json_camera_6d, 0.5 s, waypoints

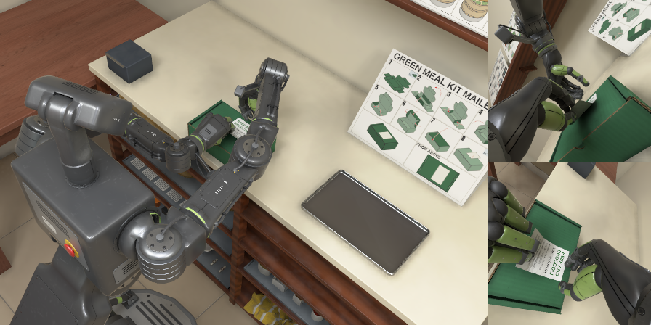R 24 -133 1592, 10 78 62, -57 -46 68, 30, tips 15 24 125, 21 69 126, 4 69 125, -12 70 122, -27 72 109. L -50 -93 1556, 26 -6 97, -62 76 21, 0, tips 14 -41 123, 23 -53 124, 6 -51 125, -10 -43 56, -22 -42 51. Base. Camera 2084, 5 -65 -76
{"right": {"position": [0.024, -0.133, 1.592], "rotation": [-0.816, 0.416, -0.402, -0.570, -0.464, 0.678], "gripper": 0.030, "thumb": [0.015, 0.024, 0.125], "index": [0.021, 0.069, 0.126], "middle": [0.004, 0.069, 0.125], "ring": [-0.012, 0.070, 0.122], "little": [-0.027, 0.072, 0.109]}, "left": {"position": [-0.050, -0.093, 1.556], "rotation": [0.745, 0.648, -0.160, -0.616, 0.760, 0.208], "gripper": 0.000, "thumb": [0.014, -0.041, 0.123], "index": [0.023, -0.053, 0.124], "middle": [0.006, -0.051, 0.125], "ring": [-0.010, -0.043, 0.056], "little": [-0.022, -0.042, 0.051]}, "base": [0.000, 0.000, 0.000]}

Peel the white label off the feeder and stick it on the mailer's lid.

{"right": {"position": [0.022, -0.128, 1.595], "rotation": [-0.816, 0.415, -0.402, -0.570, -0.464, 0.678], "gripper": 0.030, "thumb": [0.015, 0.024, 0.125], "index": [0.021, 0.069, 0.126], "middle": [0.004, 0.069, 0.125], "ring": [-0.012, 0.070, 0.122], "little": [-0.027, 0.072, 0.109]}, "left": {"position": [-0.050, -0.093, 1.556], "rotation": [0.745, 0.648, -0.160, -0.616, 0.760, 0.208], "gripper": 0.000, "thumb": [0.010, -0.052, 0.119], "index": [0.022, -0.048, 0.122], "middle": [0.005, -0.043, 0.121], "ring": [-0.010, -0.043, 0.056], "little": [-0.021, -0.042, 0.051]}, "base": [0.000, 0.000, 0.000]}
